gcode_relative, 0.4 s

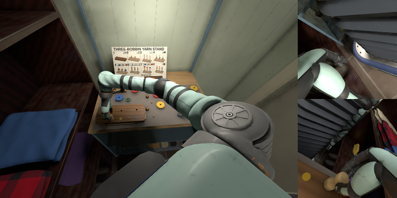R 447 -52 914, 0 0 -100, -70 71 0, 18, tips 12 23 104, 18 53 105, 4 53 105. L 39 247 466, -25 13 -96, -85 44 28, 81, tips 13 10 103, 18 -89 104, 3 -90 105. Base. Head -36 48. Camera 86 -45 1435, 50 -39 -77, -58 -81 4

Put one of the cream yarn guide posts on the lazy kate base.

T1 G91 G1 X0.1 Y0.1 Z-1.0 A-0.1 B0.1 C-18.3 S3.3
